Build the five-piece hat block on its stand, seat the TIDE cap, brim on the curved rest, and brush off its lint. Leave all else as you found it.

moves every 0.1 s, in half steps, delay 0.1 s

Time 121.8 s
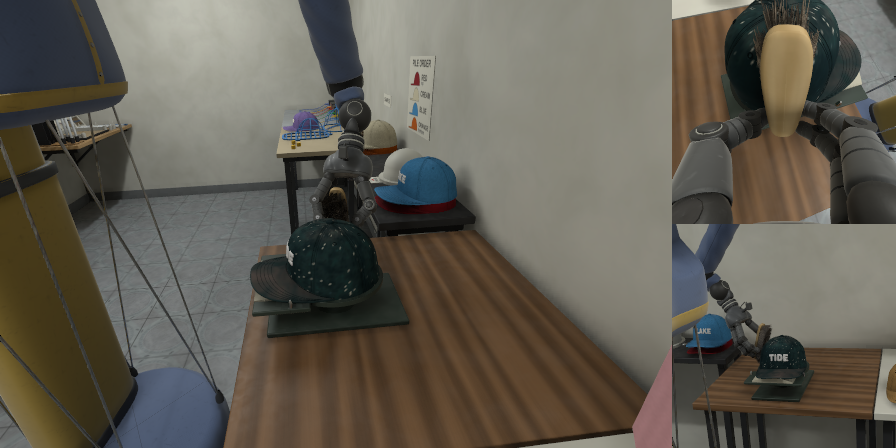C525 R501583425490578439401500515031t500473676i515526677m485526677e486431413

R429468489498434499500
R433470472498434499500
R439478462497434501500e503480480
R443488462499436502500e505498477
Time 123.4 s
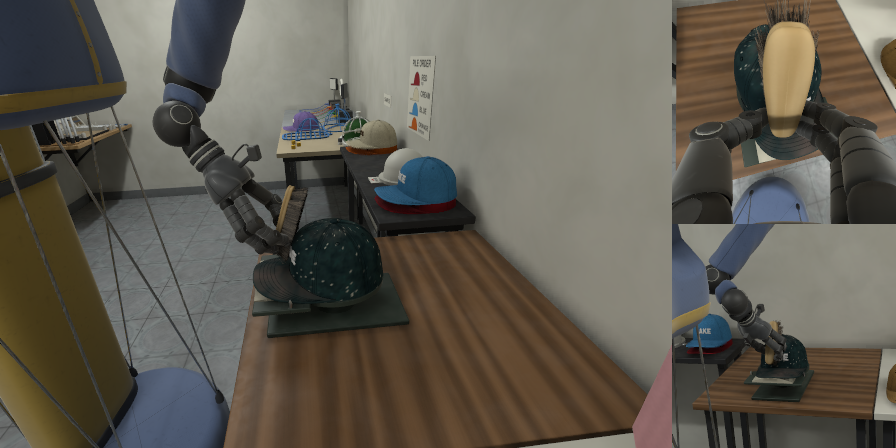C525 R476575399562578489482500402031t500473676i515526677m485527677e490431374

R493504484502480501500e480498346
R493506484502482501500e466498331
R494504487502484501500e456498324
R498498492504488500500e445494324
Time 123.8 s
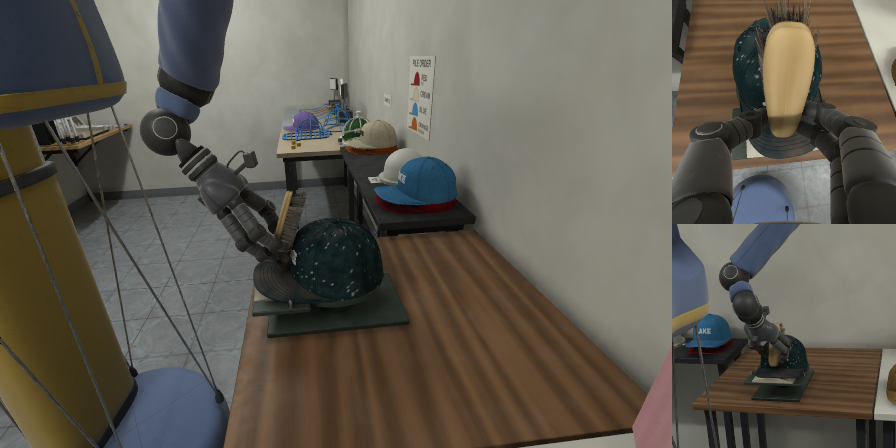C525 R475577395563578499497501400031t500473676i515526677m485527677e485432341

R498498496504490500500e437504333
R497496501504490500500t500528489i500476492e431510339
R499494502504490500500e421516343
R503494499504488500500e419518353
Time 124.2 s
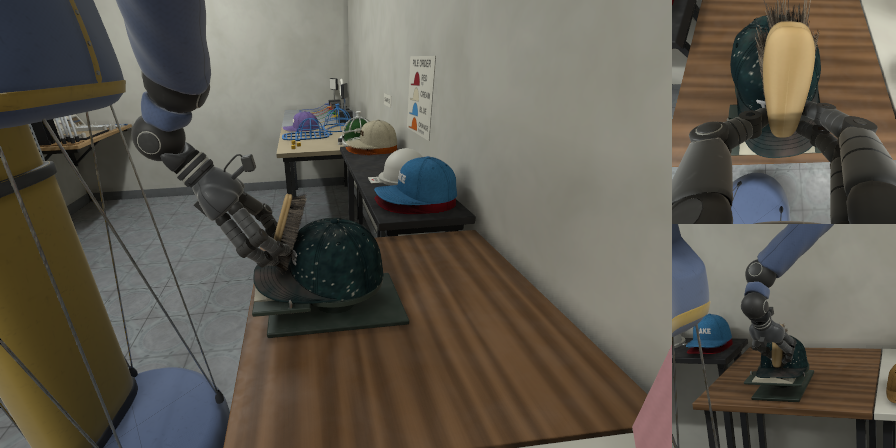C525 R475578393562578504503502400031t500473676i515526677m485527677e476435318

R503494499504488500500e422520379
R503492499504488500500e426520395
R506492499504488500500e425522409
R505496496506488499500e437512420
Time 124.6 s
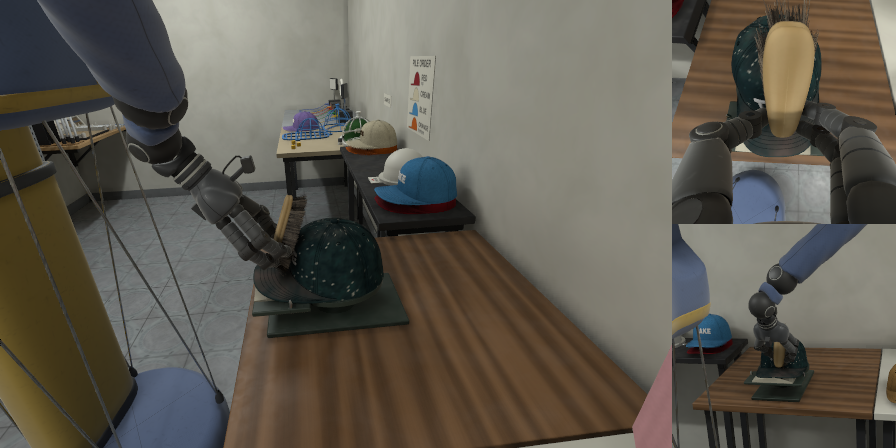C525 R475577391561578510512504401031t500473676i515526677m485527677e459441290

R503498495506490499500e444512435
R508492491509486501500
R512486481514478504500e404490405
R514480471520474505500
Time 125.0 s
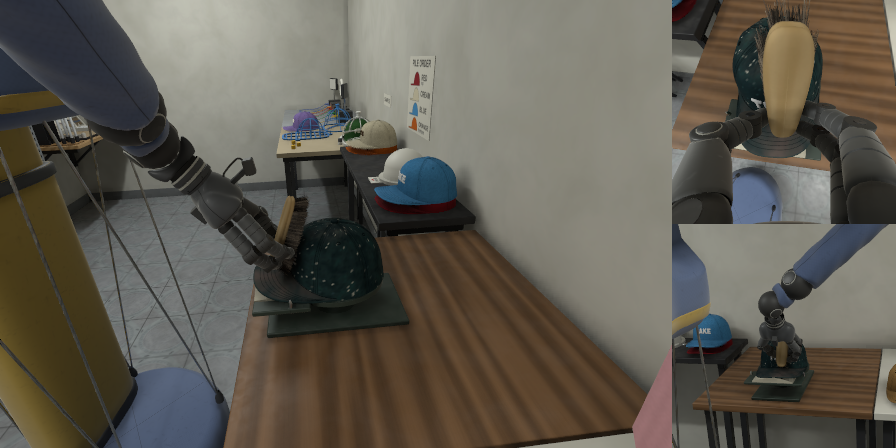C525 R477577388559578521522509403031t500473676i515526677m485527677e446441277

R512478465522472507500e379480399
R521484471525470509500i500476491m500479493
R533496473528468515500
R542502474531468519500
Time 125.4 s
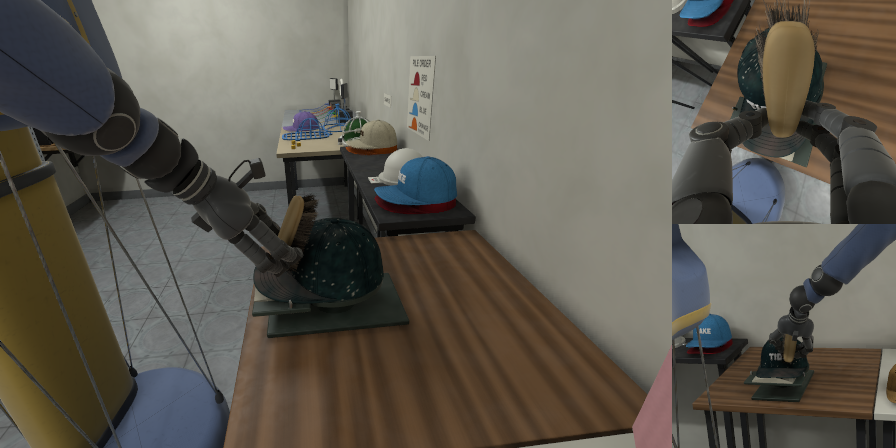C525 R481574382547576545540527413031t500473676i515526677m485527677e427436261

R531490489519476526500
R508466510496488533500
R495456523481498531500e497512498
R494470517484500518500e468556475
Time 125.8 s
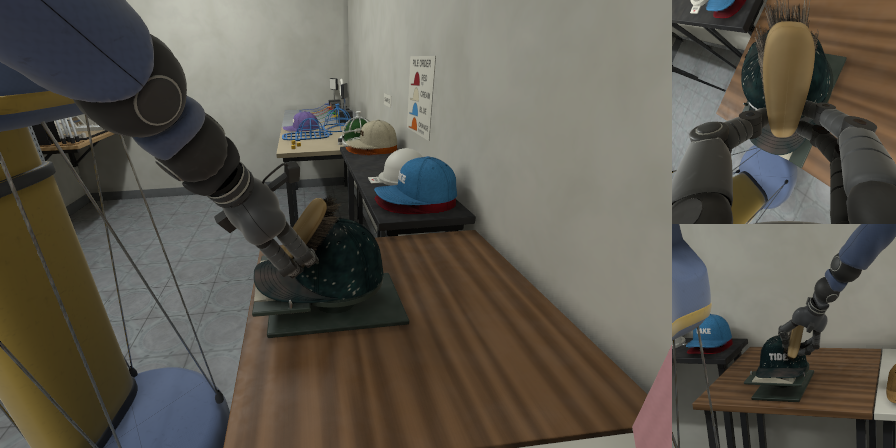C525 R484570383527581551542538418031t500473676i515526677m485527677e427429262

Re469550478
hold
hold
R503494507
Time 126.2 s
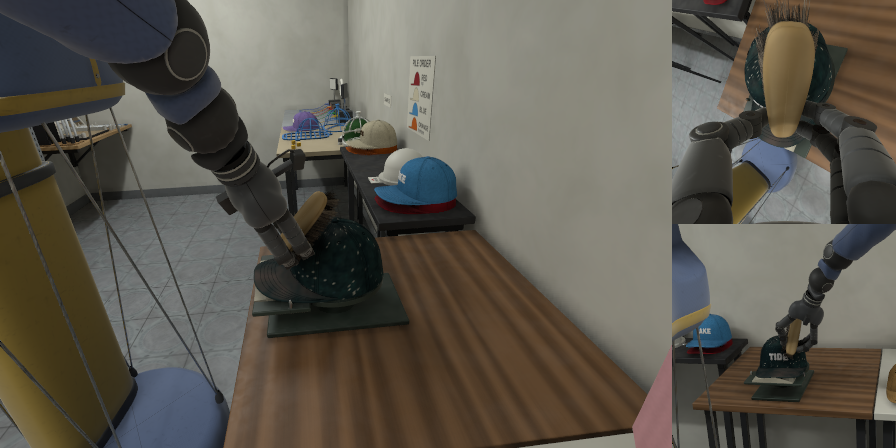C525 R483569382524584549541537417031t500473676i515526677m485527677e424435259

Ri500475490
hold
R498496503
R498496503
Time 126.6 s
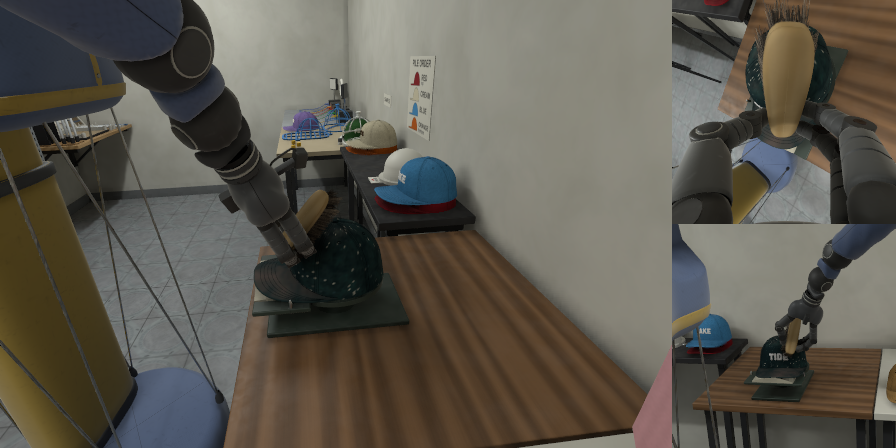C525 R483569383524584549541537417031t500473676i515526677m485527677e424435260

hold
hold
R514484516485500517500e548488532
R526472526471500536500e603476576
R543468534465496549500e630478602
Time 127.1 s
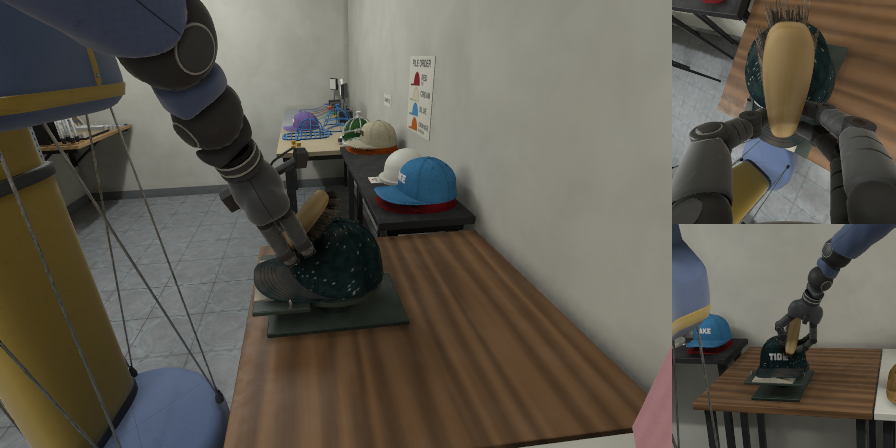C525 R485567385517588544539535415031t500473676i515526677m485527677e435432267

R552474534471492557500e625508609
R545480530482490555500e603530600
R515504514491494534500e557536559
R478528493e510534511
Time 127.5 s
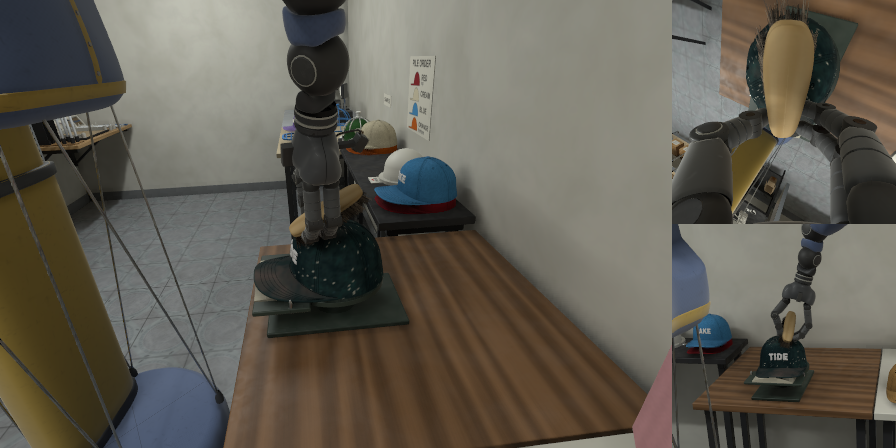C525 R493564390481594529531534411031t500473676i515526677m485527677e454436284

R441546470496502500500e475530472
R422548466493506496500e466526464
R429526486488510493500
R471488520482512491500
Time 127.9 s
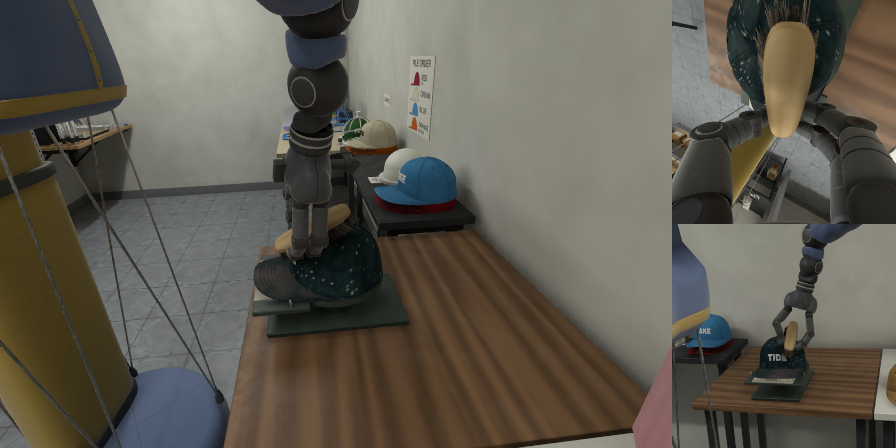C525 R482571384482595526528530409031t500473676i515526677m485527677e449440279

R544452558478512493500
R592432576479510496500
R562464560478510498500
R499508528479512499500
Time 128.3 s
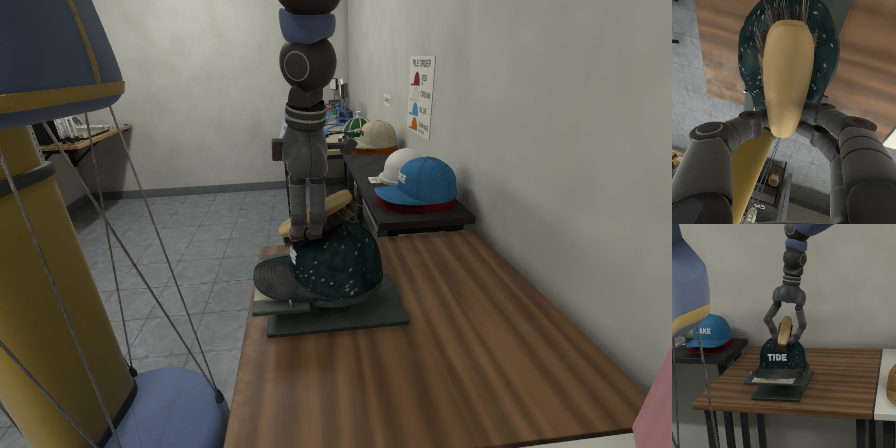C525 R492563394487598513522516404031t500473676i515526677m485527677e463433296

R438538501486512500500e515518521
R408546490491512504500
R428524498493516512500
R486488515493520519500e522486533
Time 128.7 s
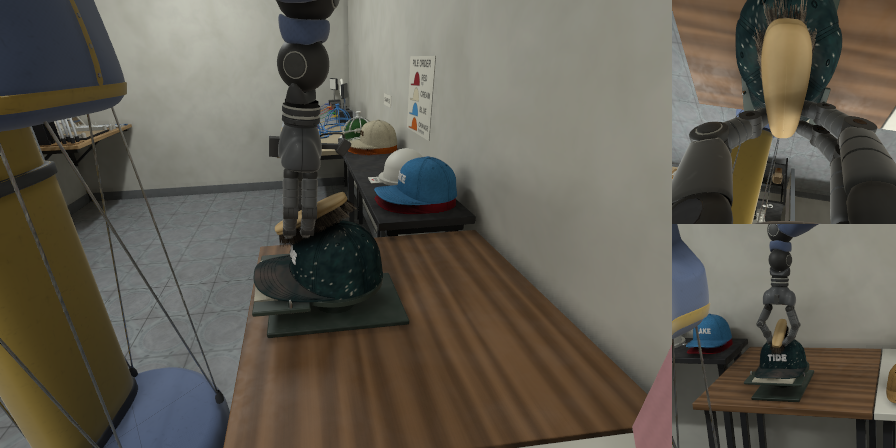C525 R482568395487599505514507401031t500472676i515526676m485527677e465435298

R580458526492522524500e541458566
R647444528495522523500t500527490i500475490e546460581
R618470519497524524500
R538502507498524522500
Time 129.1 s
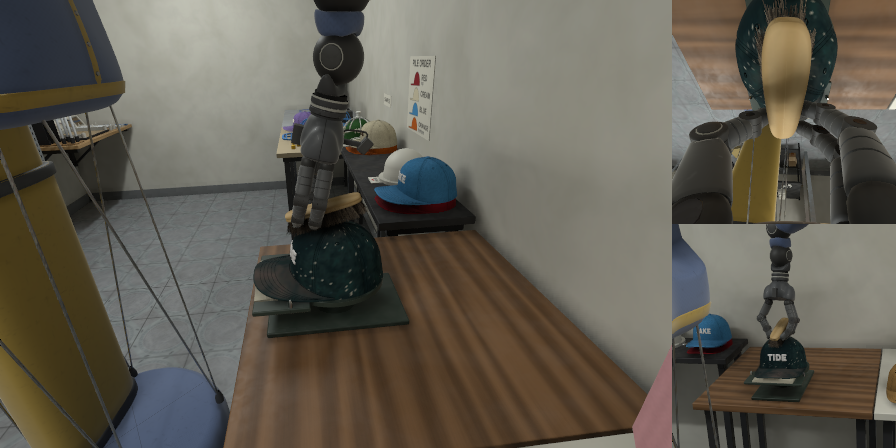C525 R498561399471596504496503400031t500472676i515525677m485526677e474430313

R447526505499522513500
R396524513499520502500
R394518523498526492500
R433504529497534482500
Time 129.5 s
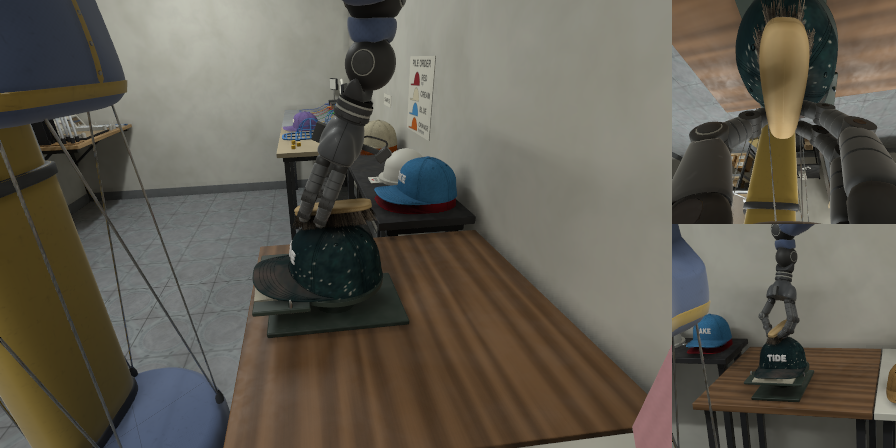C525 R488565401465593508479501402031t500472677i515525676m485526677e471437307

R526478504495538478500
R607458475492540479500e485468474
R584476482491542480500
R503514514489540479500
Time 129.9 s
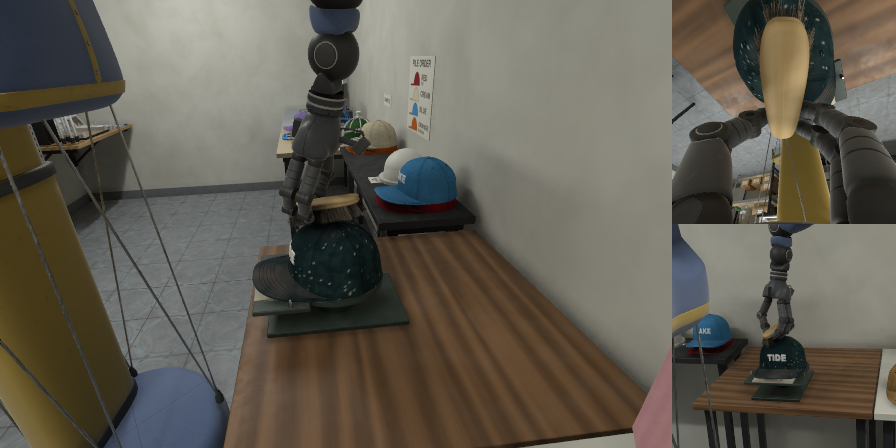C525 R497561400482598511453502412031t500472677i515525676m485526677e468435302

R433544550489532484500
R409554575492526490500
R430546579493528493500
R474520561492536495500e531524560
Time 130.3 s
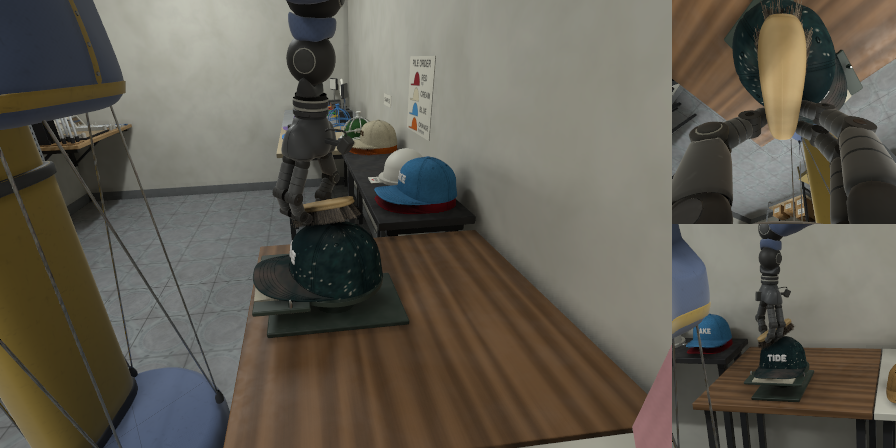C525 R485569411493600507434501425031t500472677i515525676m485526677e472443310

R536472499489540498500e509478515
R581434438489542498500e487446471
R570454445491542499500
R526506500490540501500
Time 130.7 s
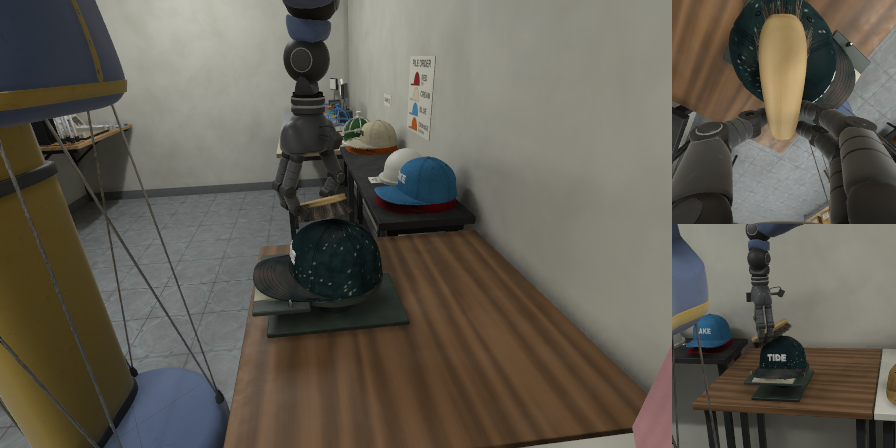C525 R496562407497600501415498448031t500472677i515525676m485526677e473437310

R494546562489532503500
R485562599492526502500e554516618
R497552592496528502500e543510602
R520518559498536503500
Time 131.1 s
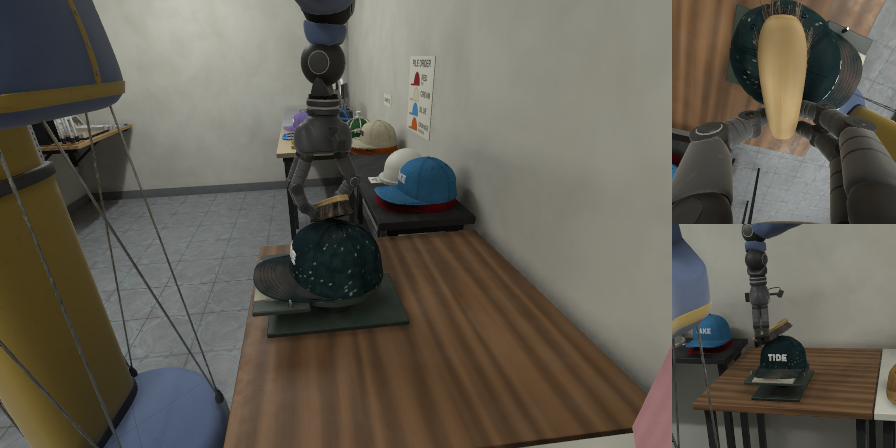C525 R496571420495600496405494469031t500471677i515524676m485526677e482440331

R533466473500540504500
R536422393500540504500
R532440400501542506500
R524496465500542507500e495476485
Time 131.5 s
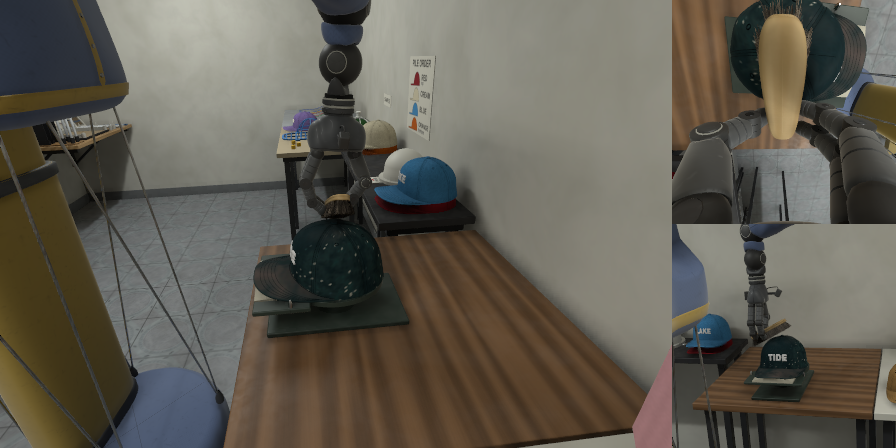C525 R502565414491600496401491494031t500472677i515524676m485526677e479437322

R527548543500534507500e526506556
R541562589500526504500
R544552577500528504500
R545520533501536503500
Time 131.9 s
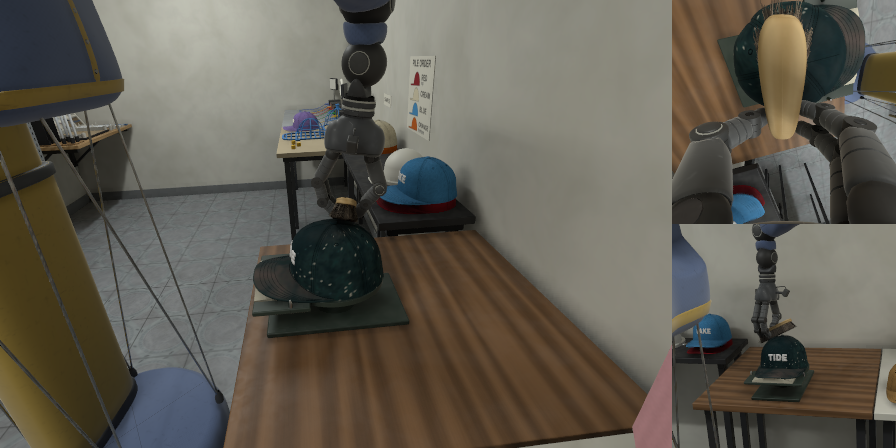C525 R510572419485599501404485522031t500472677i515524676m485526677e482441332

R518472464503538502500
R477434408506536501500
R462430394506534501500
R484472438505536503500e462502422
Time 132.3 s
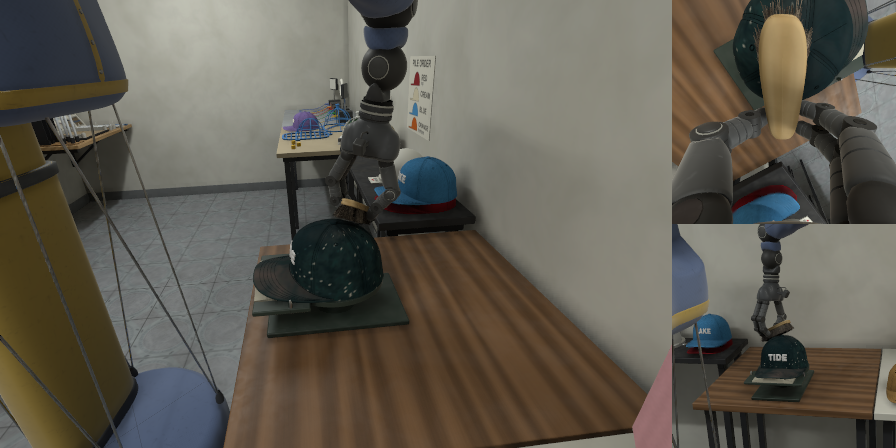C525 R512565409484598507413483547031t500472677i515524676m485526677e474438313

R519524493504538505500e490534482
R556556539502532504500e515550533
R575558547502526504500e524550553
R563538523503530502500
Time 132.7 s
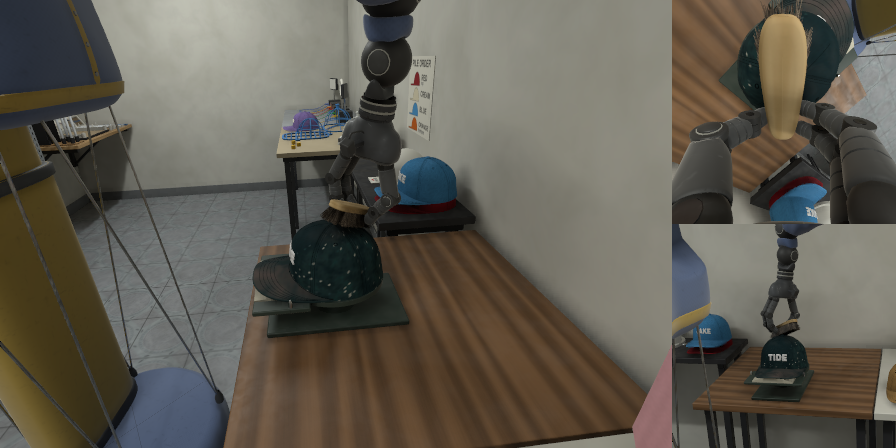C525 R516568407484598514426479564031t500471677i515524676m485526677e474443313

R529500483504538500500e479538466
R469460448506538499500
R419430430507534497500
R423444442507532497500
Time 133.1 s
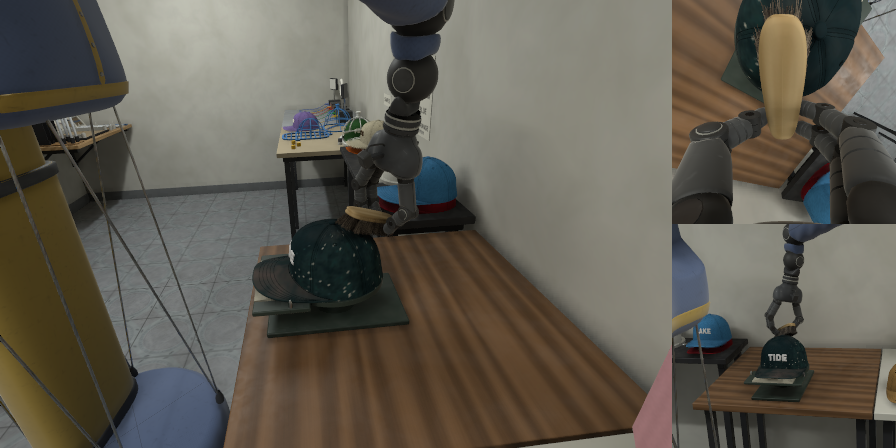C525 R520568403487597521447476581031t500471677i515524676m485526677e465449300

R465490469507536500500
R523536493505536503500
R570560501503528502500
R575550493507524500500e500532507
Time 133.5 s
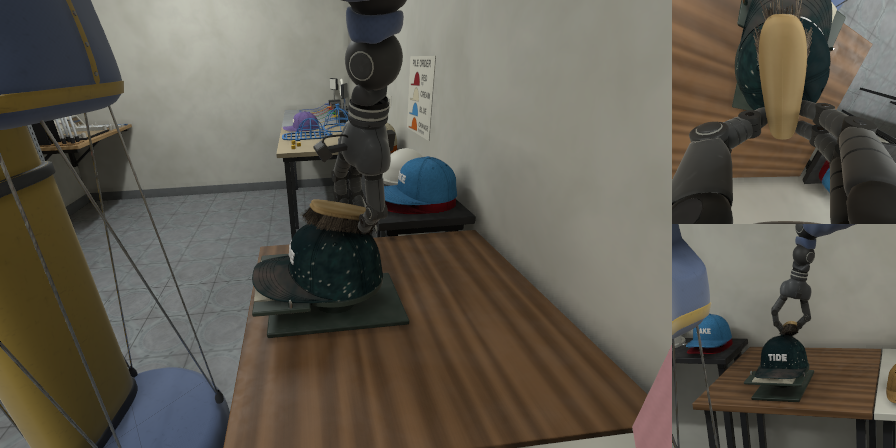C525 R515566397493596527466473590031t500472677i515524676m485526677e459453292

R546524475511526497500
R484480464511530493500
R412442476512530491500
R385434487511530490500
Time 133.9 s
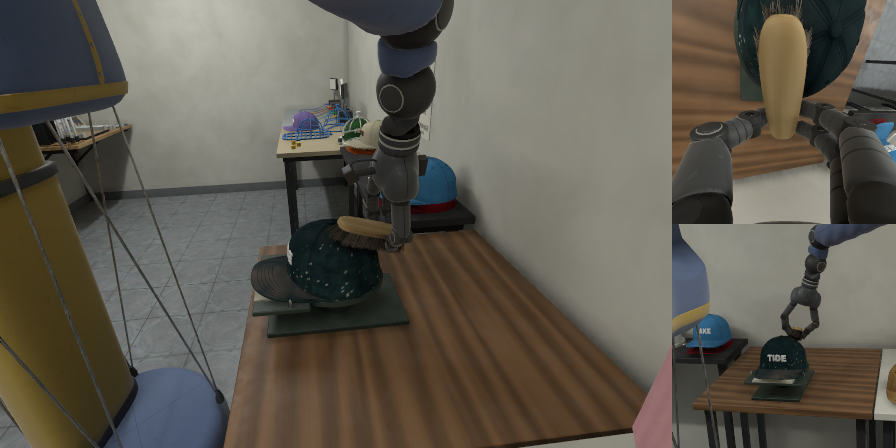C525 R522570392501594534487466593031t500471677i515524676m485526677e449457281

R427474492511530490500
R488522485511528493500e445528459
R539550472509522496500e468530480
R550546458509516494500e466526479
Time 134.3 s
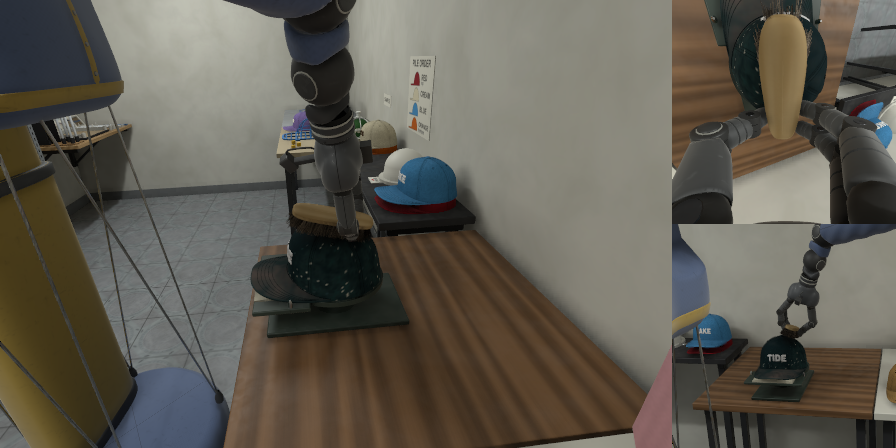C525 R511567389515591539504460591031t500472677i515524676m485526677e437461271

R522524457507516488500
R475490472508520484500
R424452516507520481500
R405448542507520481500
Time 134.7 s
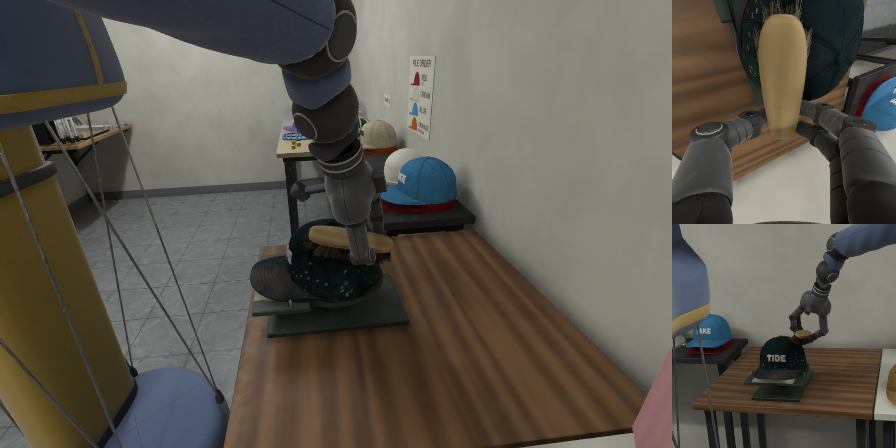C525 R513569381527587542513454588031t500471677i515524676m485526677e424463262

R436480531505520480500
R478518498503518483500e451522477
R508538465503512488500e453514478
R515538453501508494500
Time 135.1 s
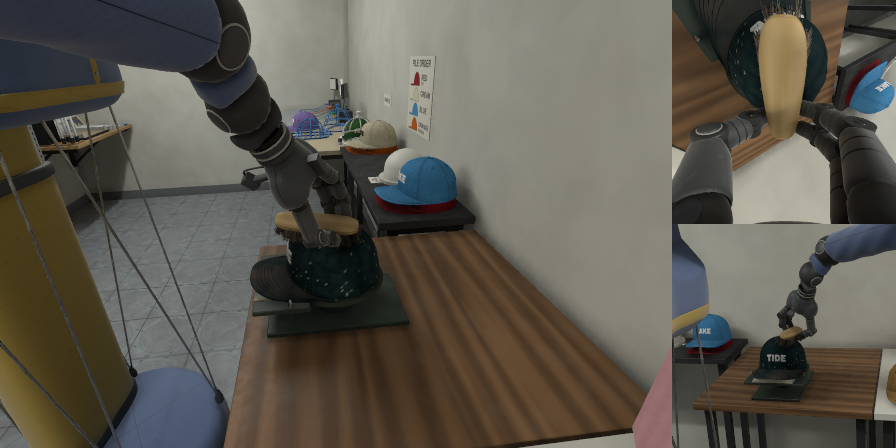C525 R502566385543581539518449584031t500472677i515524676m485526677e414466258

R507526469
Rt500529489i500477492
hold
hold
